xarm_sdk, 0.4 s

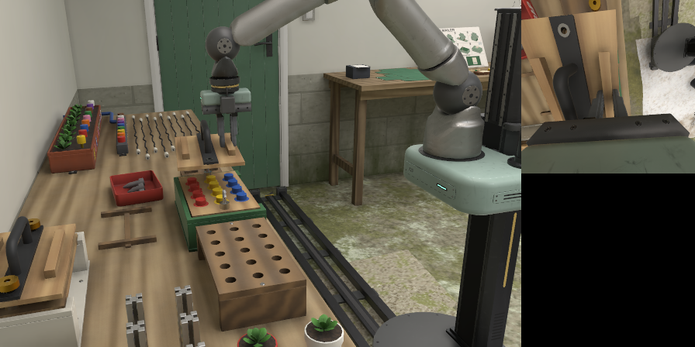R 635 -28 172, 0 -1 -100, -100 8 0, 15. Camera 849 1090 486, -24 -91 -33, -96 26 -3
arm.set_servo_cartesian([635.0, -28.2, 172.1, 179.8, -0.4, -94.7])
arm.set_gripper_position(119)

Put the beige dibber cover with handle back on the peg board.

arm.set_servo_cartesian([630.2, 30.3, 156.9, 180.2, -0.2, -90.0])
arm.set_gripper_position(0)
